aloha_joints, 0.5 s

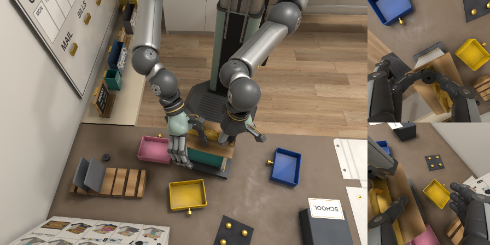R joints 56 -2 -43 33 -47 -24 94, 740 75 986, 35 51 -78, 93 -26 25, 88, tips 0 -54 145, 23 52 147, 0 52 147, -23 52 146. L joints 39 -4 -18 59 49 -102 120, 648 166 979, -1 -1 -100, 89 -46 -1, 22, tips 0 21 144, 23 -83 143, 0 -19 146, -23 -80 144. Torso joints 927. Base. Camera 1014 178 1661, -46 -22 -86, -38 92 -3
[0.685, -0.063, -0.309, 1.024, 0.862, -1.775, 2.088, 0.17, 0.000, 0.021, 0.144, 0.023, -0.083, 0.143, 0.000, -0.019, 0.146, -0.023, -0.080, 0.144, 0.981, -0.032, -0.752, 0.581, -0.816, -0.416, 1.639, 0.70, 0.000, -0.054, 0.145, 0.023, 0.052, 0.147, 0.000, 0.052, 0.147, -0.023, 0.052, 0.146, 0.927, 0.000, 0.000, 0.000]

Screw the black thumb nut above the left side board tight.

[0.662, -0.058, -0.276, 1.064, 0.723, -1.773, 1.890, 0.06, 0.000, -0.003, 0.134, 0.023, -0.083, 0.143, 0.000, 0.017, 0.127, -0.023, -0.078, 0.145, 0.962, -0.030, -0.775, 0.586, -0.774, -0.416, 1.615, 0.72, 0.000, -0.058, 0.145, 0.023, 0.052, 0.147, 0.000, 0.052, 0.147, -0.023, 0.052, 0.146, 0.927, 0.000, 0.000, 0.000]
